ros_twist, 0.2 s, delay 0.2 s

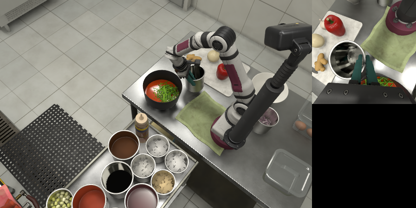R 276 -65 115, -39 -33 -86, -42 89 -15, 10. Camera -35 636 1156, 31 -40 -86, -76 -65 3

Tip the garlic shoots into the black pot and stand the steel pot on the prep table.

twist: {linear: {x: 0.000, y: -0.002, z: -0.018}, angular: {x: 0.00, y: 0.00, z: 0.00}}
gripper: {position: 0.000}
